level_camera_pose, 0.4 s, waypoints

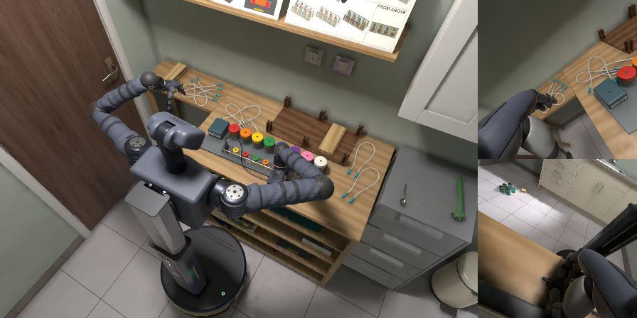R 173 1344 764, 23 97 0, -49 11 -86, 11, tips 18 28 107, 18 65 108, 7 43 74, -10 40 66, -21 39 59. L -328 1055 1107, 0 100 0, -50 0 -87, 96, tips 15 12 123, 21 -106 124, 4 -106 125, -13 -107 122, -28 -104 102. Base. Camera 2204, -2 81 58, 100 3 0
R543836441523597500451511414011t500500500i500500500m500500500r500500500l500500500 L418764527500600500450500413096t500500500i500500500m500500500r500500500l500500500 B500500500

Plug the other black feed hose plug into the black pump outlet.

R542837441521598494439509421010t499501500l500500499
